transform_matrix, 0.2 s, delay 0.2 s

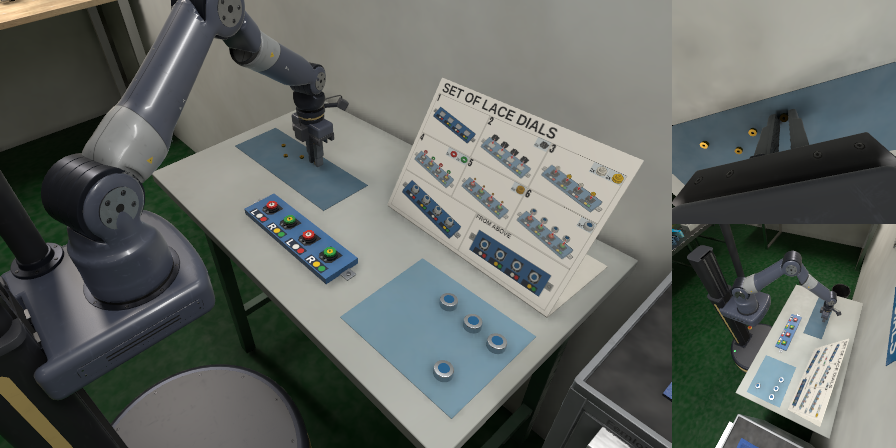R 594 177 16, 0 1 -100, 1 -100 -1, 16. Base. Camera -6 -703 710, 45 61 -65, 77 -63 -6
matrix: 1.000 0.012 0.004 0.594 0.012 -1.000 0.009 0.177 0.004 -0.009 -1.000 0.016; gripper: 0.016
base: 0.000 0.000 0.000

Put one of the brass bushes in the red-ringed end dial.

matrix: 1.000 0.013 0.003 0.594 0.013 -1.000 0.009 0.177 0.003 -0.008 -1.000 0.028; gripper: 0.009
